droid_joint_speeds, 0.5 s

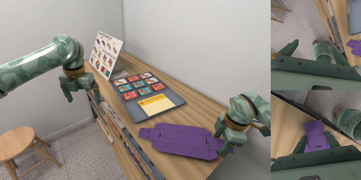R joints 73 54 -74 101 -139 107 108, 485 -291 38, 0 0 -100, -99 11 0, 63. L joints 89 45 -71 92 131 -130 92, 528 266 170, 0 0 -100, 0 -100 0, 110. Torso joints 313. Base. Head 7 36. Camera 163 11 513, 80 10 -60, 12 -99 0

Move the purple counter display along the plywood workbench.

[-0.09, -0.02, 0.00, -0.05, -0.01, -0.10, 0.02, 0.51, 0.00, 0.00, 0.00, 0.00, 0.00, 0.00, 0.00, 0.00, 0.000, 0.000, 0.000, 0.000, 0.00, 0.00]
